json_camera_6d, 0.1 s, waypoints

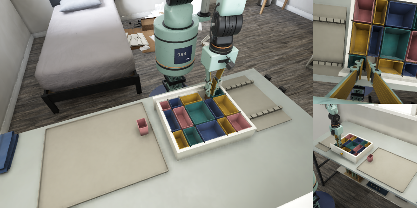R 270 -65 883, 6 66 75, -95 26 -15, 13. Camera 713, -5 -66 -75
{"arm": {"position": [0.270, -0.065, 0.883], "rotation": [0.294, 0.704, -0.647, -0.954, 0.260, -0.150], "gripper": 0.013}}

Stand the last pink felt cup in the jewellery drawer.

{"arm": {"position": [0.258, -0.081, 0.857], "rotation": [0.294, 0.703, -0.647, -0.954, 0.261, -0.150], "gripper": 0.013}}
